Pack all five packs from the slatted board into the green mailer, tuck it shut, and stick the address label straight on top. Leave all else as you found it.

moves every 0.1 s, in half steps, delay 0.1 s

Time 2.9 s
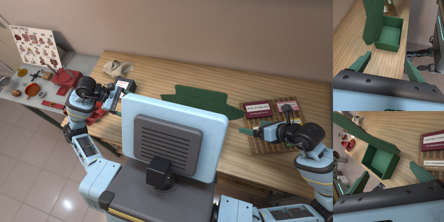C561 R559702331449570550586540532110e609712250 L435693362571569489473512404084e352716344

R590554518490552488500 L544510597496484510492
R590554516490552488500 L544510597496484510500
R590554516488552488500 L544508597496486510492
R586552518488552488500 L544508597496486510500e555462529
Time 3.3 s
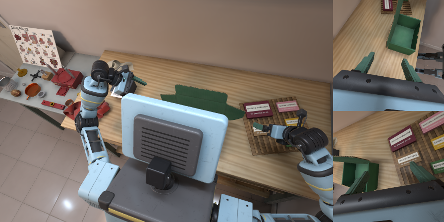C561 R579713335478578559594533492110e610710240 L444695383566575494483507402067e366713355

R580552520488552490500 L544510597498484510492e557456527
R567548526488552490500 L542508597498484510500e567464524
R551544535486552492500 L544508597496484510492e577462522
R531538543486552494500 L544510597496484510500
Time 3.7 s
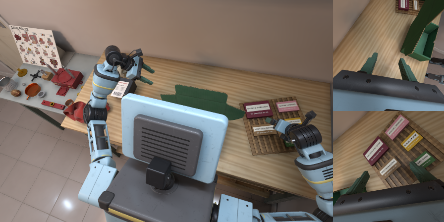C561 R596724341506584554585523453110e609712243 L454697405561579498493502400051e380704361

R515534552486550496500 L540510591498486510496
R497530560486550498500 L534506575498488508500
R482526566486552498500e467506621 L525504555500492504500
R468522573484552500500e459486621 L513504532500494502500
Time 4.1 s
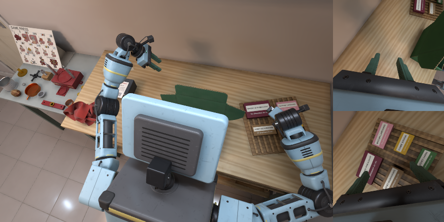C561 R599732352526589538561515422110e606718263 L462699422555583500502499400046e399694364

R458518577484552502500e451466619
R456518579486552502500e443454613
R458518577486550500500e432450606 L498500500502500500500
R465514563488542500500e436452584 L500500500
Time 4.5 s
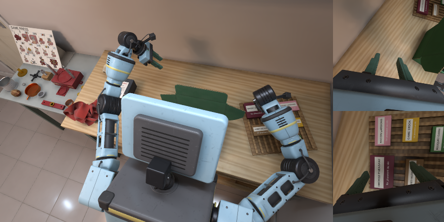C561 R590737369535593514525505403110e596712289 L463699425554584502504499400046e404691364

R473508545492530502500e447466559
R487504524496516502500e469486531
Re490496508
R500500500502500500500
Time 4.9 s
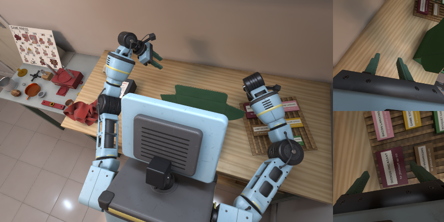C561 R585739377536593501505499400110e584705303 L463699425554584502504500400046e404691364

hold
hold
R498480500e498478504
R498456500e496460502
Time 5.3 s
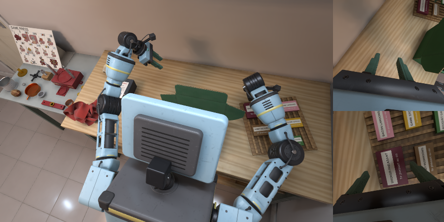C561 R585739377536593502506500400110e584705303 L463699425555584502504500400046e404691364

R496430500e492438502
R494418500e486422500 Le500502500
R494426500e484430500
R496446498e488452498
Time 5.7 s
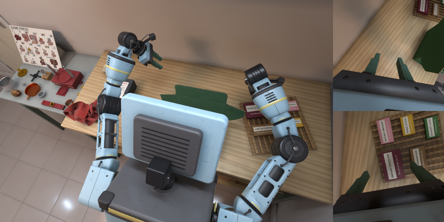C561 R584723377536593502506500400110e583692303 L463699425555584502504500400046e404691364

R500474498e494474498
Re498492500
R500500502
hold
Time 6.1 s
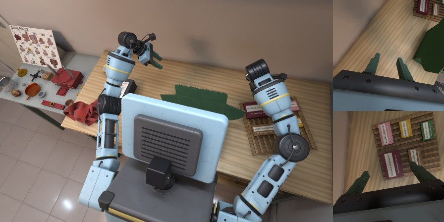C561 R584718377535593502506500400110e581685303 L463699425554584502504500400046e404691364

R500502500
R498520496e506502498
R496542494e512504492
R494568492e518522492
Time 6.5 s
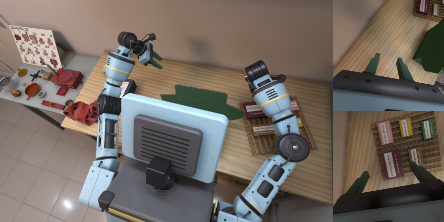C561 R584721377536593502506500400110e581686303 L463699425555584502504500400046e404691364

R492584490e520536494
R492576492e516534494
R496552494
R496526496
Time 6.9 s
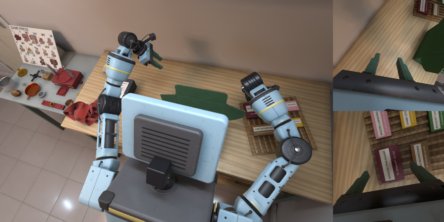C561 R582737375536593502506500400110e585691301 L463699425554584502504500400046e404691364

hold
R500500500
hold
R502502500
R508514500
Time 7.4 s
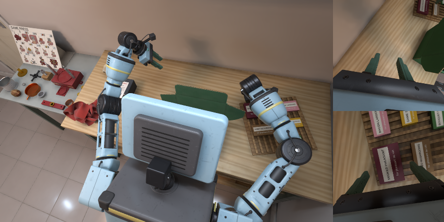C561 R582739375536593502506500400110e586693300 L463699425555584502504500400046e404691364

R514530502
R516540502
R516540500
R514534502
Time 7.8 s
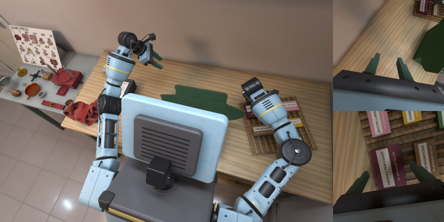C561 R585746375535593502506500400110e587696300 L463699425554584502504500400046e404691364

R512530500
R510526500
R508520500
R504512500
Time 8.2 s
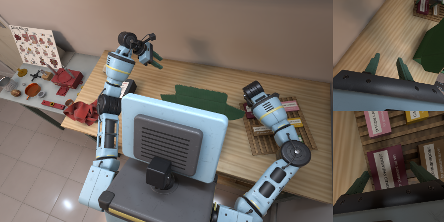C561 R587752375535593502506500400110e588699299 L463699425554584502504500400046e404691364

hold
hold
R500498500500500500471
hold
hold
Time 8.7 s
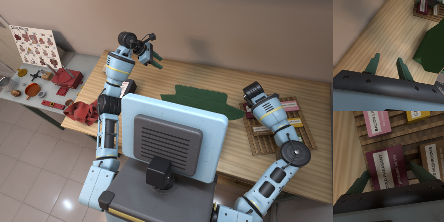C561 R588753375536593502506500400103e588700299 L463699425555584502504500400046e404691364

hold
hold
hold
R500482500
R500460498
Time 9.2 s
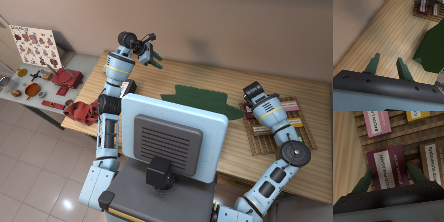C561 R588752375536593502506500400089e588700299 L463699425554584502504500400046e404691364

R504434486500496500500
R511420468500492500500
R521428442500484500500
R524450417498476500500e554476415
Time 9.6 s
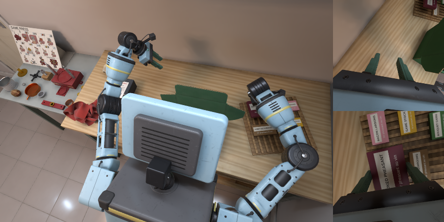C561 R589738370536593504511501401089e590694296 L463699425555584502504500400046e404691364

R514464402498472500500
R496472398498470502500
R474480401500470502500
R452488407498470500500
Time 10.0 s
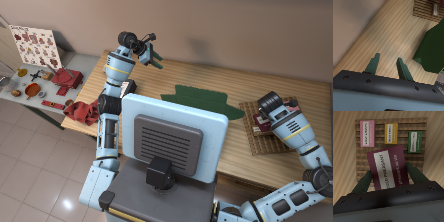C561 R591730349534593512532501405089e602691275 L463699425555584502504500400046e404691364

R436494413498472500500
R424498420498472502500e511496454
R412500436498470502500
R401500454498468502500
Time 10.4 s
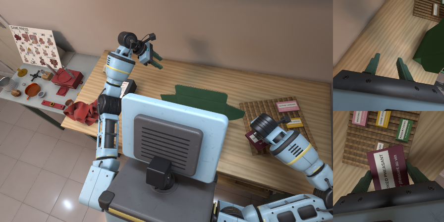C561 R577729330531593519552500415089e607692261 L463699425555584502504500400046e404691364

R393502478498466500500
R388500503500468500500
R389500525498470502500e466472585
R393500538498470502500e456472591
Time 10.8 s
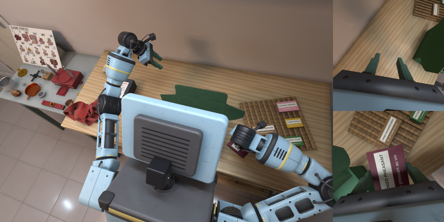C561 R553729327526593526571500430089e604689269 L463699425554584502504500400046e404691364

R395500546500472500500e448476593
R397500548502472500500e442482589
R397500548500472500500e440486583
R397500548500474502500e432490580
